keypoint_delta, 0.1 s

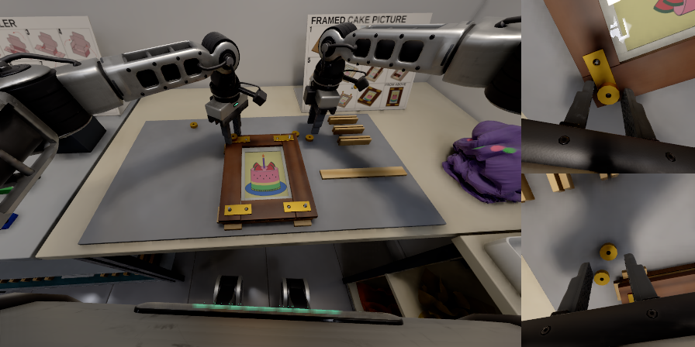R 161 335 439, 0 100 0, 5 0 -100, 40. L -81 342 399, -1 100 0, -51 0 -86, 35. Base. Head 2 53. Camera 405, 0 80 60, 100 0 0

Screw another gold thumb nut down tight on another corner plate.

L500500500518500530483500470 E500500
